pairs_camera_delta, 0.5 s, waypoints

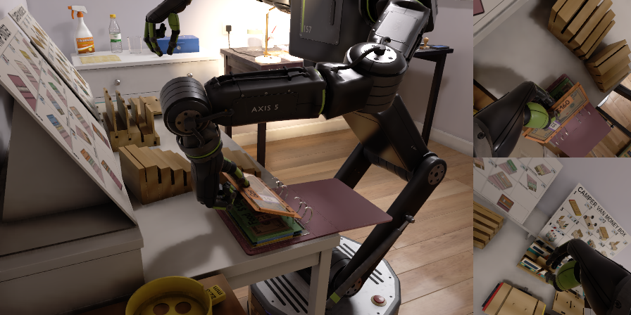R -191 -284 1053, 0 91 41, -92 16 -35, 12, tips 15 34 124, 23 60 126, 6 61 125, -10 40 66, -21 39 59. L 10 53 715, 75 28 60, 57 -74 -36, 0, tips 18 -42 124, 21 -59 127, 5 -55 125, -10 -40 66, -22 -39 59. Base. Camera 418, 0 -91 -41

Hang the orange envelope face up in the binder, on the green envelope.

R: position x=+0 y=+0 z=+0 rotation rx=-0.2 ry=-0.3 rz=+0.1 grip=-1 thumb thumb_x=+0 thumb_y=+1 thumb_z=+0 index index_x=-1 index_y=+0 index_z=+0 middle middle_x=+0 middle_y=+0 middle_z=+0 ring ring_x=+0 ring_y=+0 ring_z=+0 little little_x=+0 little_y=+0 little_z=+0 | L: position x=-2 y=+13 z=+5 rotation rx=+1.0 ry=+1.1 rz=-2.5 thumb thumb_x=+0 thumb_y=-15 thumb_z=-6 index index_x=+0 index_y=+9 index_z=-3 middle middle_x=+0 middle_y=+8 middle_z=-4 ring ring_x=+0 ring_y=+0 ring_z=-1 little little_x=+0 little_y=+0 little_z=+0 | base forward=+0 left=+0 turn_left=+0.0
